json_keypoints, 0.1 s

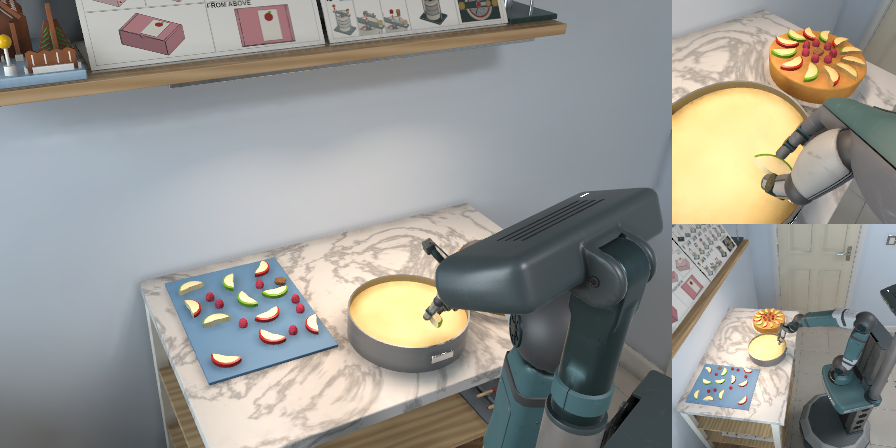R 374 -262 104, 49 23 -84, 1 -97 -26, 11, tips 15 28 124, 15 65 125, 7 43 68. Base. Camera -200 635 894, 59 -63 -50, -72 -69 1
{"arm": {"points": [315.6, -289.4, 205.2, 374.0, -246.6, 108.3, 374.4, -276.5, 100.3], "thumb": [14.9, 28.2, 124.2], "index": [15.0, 64.9, 125.0], "middle": [6.7, 43.4, 68.4]}, "base": [0.0, 0.0, 0.000]}

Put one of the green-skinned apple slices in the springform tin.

{"arm": {"points": [315.6, -289.4, 201.3, 374.0, -252.0, 102.9, 374.2, -271.3, 97.7], "thumb": [15.2, 31.3, 123.6], "index": [15.3, 61.7, 124.3], "middle": [6.6, 43.4, 68.2]}, "base": [0.2, 0.0, 0.000]}
